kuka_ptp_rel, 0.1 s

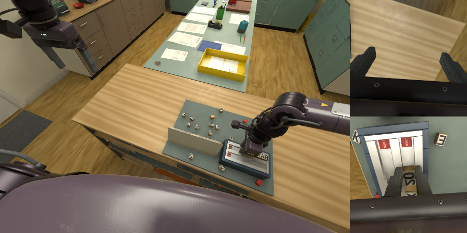R joints 105 56 -126 120 -66 -4 -109, 384 -242 99, 0 0 -100, 98 -18 0, 21. L joints -9 140 13 101 -76 47 117, 432 398 397, 0 0 -100, 0 100 0, 110. Torso joints 823. Base. Camera 125 14 662, 55 10 -83, 19 -98 0

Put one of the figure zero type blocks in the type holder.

R: PTP_REL {A1 -0.27, A2 0.27, A3 -0.17, A4 -0.23, A5 0.25, A6 -0.25, A7 -0.51}
R: GRIP(11.7)
